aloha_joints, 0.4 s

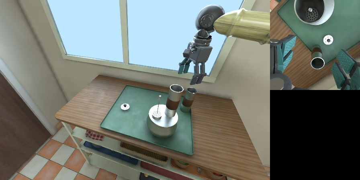R joints 124 47 78 111 116 93 -52, 639 -166 313, 0 1 -100, 91 42 1, 84. Torso joints 592. Base. Camera 135 12 602, 77 12 -62, 16 -99 0
[2.162, 0.822, 1.357, 1.943, 2.027, 1.628, -0.915, 0.75, 0.592, 0.000, 0.000, 0.000]

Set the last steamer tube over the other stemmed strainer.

[2.073, 0.863, 1.297, 1.860, 1.910, 1.581, -1.053, 0.75, 0.592, 0.000, 0.000, 0.000]
